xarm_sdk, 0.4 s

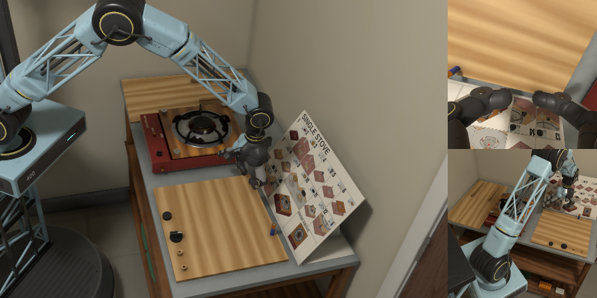R 732 278 134, -1 4 -100, -79 62 4, 25, tips 0 -25 158, 30 124 157, 0 23 160, -30 118 163. Base. Camera 999 -851 1247, -23 72 -65, 93 37 8
arm.set_servo_cartesian([731.6, 278.3, 134.1, 177.9, 1.4, -128.2])
arm.set_gripper_position(141)
arm.move_thumb(0.0, -25.4, 157.5)
arm.move_index(30.3, 124.5, 156.9)
arm.move_middle(0.0, 23.1, 160.0)
arm.move_ring(-30.3, 118.0, 162.8)
base.move(0.0, 0.0, 0.0)

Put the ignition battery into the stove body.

arm.set_servo_cartesian([775.9, 248.8, 129.1, 178.8, 1.1, -123.0])
arm.set_gripper_position(144)
arm.move_thumb(0.0, -25.6, 157.6)
arm.move_index(30.3, 125.4, 156.7)
arm.move_middle(0.0, 23.5, 160.2)
arm.move_ring(-30.3, 124.4, 156.5)
base.move(0.0, 0.1, 0.0)
